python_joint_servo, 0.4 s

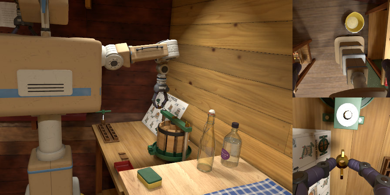R joints 27 102 -43 93 -73 9 -6, 216 -628 1059, 1 0 -100, -6 100 0, 16, tips 0 -15 146, 0 18 146. L joints 157 -9 -147 71 -48 83 -104, 391 123 1392, 0 0 -100, 0 -100 0, 126, tips 0 75 146, 0 -74 147. Torso joints 658. Base. Camera -1060 -62 1476, 91 -34 -25, -33 -94 6
right.servo_j([0.479, 1.772, -0.754, 1.629, -1.279, 0.160, -0.099])
right.gripper.move(0.016)
right.move_thumb(0.000, -0.015, 0.146)
right.move_index(0.000, 0.018, 0.146)
left.servo_j([2.746, -0.151, -2.560, 1.243, -0.840, 1.442, -1.815])
left.gripper.move(0.126)
left.move_thumb(0.000, 0.075, 0.146)
left.move_index(0.000, -0.074, 0.147)
torso.move(0.658)
base.move(0.000, 0.000, 0.000)

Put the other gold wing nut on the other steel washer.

right.servo_j([0.501, 2.103, -0.912, 1.832, -1.115, 0.360, -0.722])
right.gripper.move(0.002)
right.move_thumb(0.000, -0.011, 0.144)
right.move_index(0.000, 0.009, 0.144)
left.servo_j([2.743, -0.155, -2.563, 1.237, -0.838, 1.445, -1.815])
